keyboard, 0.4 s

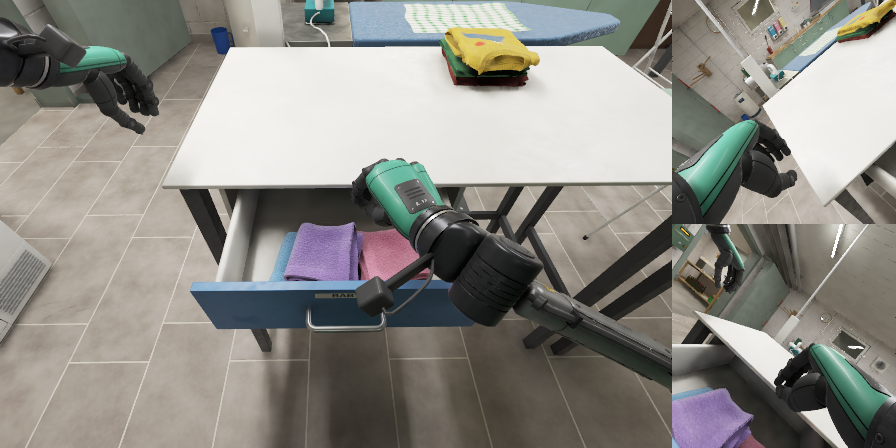R 39 332 324, -26 78 57, -32 -63 71, 0, tips 15 44 123, 22 53 125, 4 52 125, -13 51 122, -28 53 109. L -299 271 448, 11 97 19, -20 21 -96, 22, tips 15 -28 125, 21 -65 125, 4 -66 125, -13 -66 122, -27 -69 109. Base. Head 0 42. Camera 1285, 0 76 65, 100 0 0

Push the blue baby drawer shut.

R> d1 f4 s3 i5 e12 j2
